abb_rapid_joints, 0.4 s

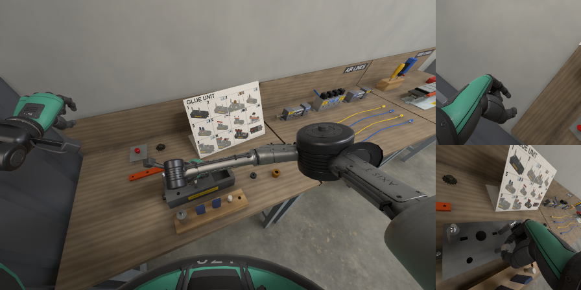R joints 70 6 -105 93 36 -91 119, 396 75 123, -2 3 -100, 92 -38 -3, 5, tips 15 31 124, 16 58 126, 6 44 63, -10 43 56, -22 41 51. L joints -17 37 26 133 19 -45 11, 470 407 377, 65 27 -71, -75 7 -66, 13, tips 15 -27 125, 15 -67 125, 6 -43 74, -10 -40 66, -21 -39 60. Torso joints 418. Base. Head -2 47. Camera 82 -3 657, 68 -2 -74, -3 -100 0
T_ROB_R: MoveAbsJ [69.8,5.5,-104.5,92.6,35.9,-91.1,119.3], vmax, fine, tool0;
T_ROB_R: g_MoveTo 5.1;
T_ROB_R: Set_thumb [14.8,31.3,123.7];
T_ROB_R: Set_index [15.6,58.4,125.8];
T_ROB_R: Set_middle [6.2,44.5,62.5];
T_ROB_R: Set_ring [-10.0,42.9,55.9];
T_ROB_R: Set_little [-21.6,41.5,51.3];
T_ROB_L: MoveAbsJ [-16.6,37.0,25.7,132.8,19.2,-44.8,11.1], vmax, fine, tool0;
T_ROB_L: g_MoveTo 13.2;
T_ROB_L: Set_thumb [15.3,-26.8,124.8];
T_ROB_L: Set_index [15.2,-66.7,125.3];
T_ROB_L: Set_middle [5.8,-43.3,74.1];
T_ROB_L: Set_ring [-9.6,-40.4,66.1];
T_ROB_L: Set_little [-21.0,-39.3,59.8];
Set_torso [418.0];
Set_base [0.0,0.0,0.0];
Set_head [-1.8,47.1];

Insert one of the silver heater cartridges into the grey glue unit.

T_ROB_R: MoveAbsJ [67.8,3.4,-102.6,89.4,36.7,-95.6,124.2], vmax, fine, tool0;
T_ROB_R: g_MoveTo 0.0;
T_ROB_R: Set_thumb [19.4,45.7,119.6];
T_ROB_R: Set_index [17.3,44.8,121.3];
T_ROB_R: Set_middle [6.1,44.5,62.6];
T_ROB_R: Set_ring [-10.2,43.2,55.7];
T_ROB_R: Set_little [-21.2,41.4,51.3];
T_ROB_L: g_MoveTo 13.6;
T_ROB_L: Set_thumb [15.4,-26.9,124.8];
T_ROB_L: Set_index [15.0,-66.5,125.3];
T_ROB_L: Set_middle [5.7,-43.2,74.1];
T_ROB_L: Set_little [-20.9,-38.6,59.7];
Set_base [0.0,0.2,0.0];
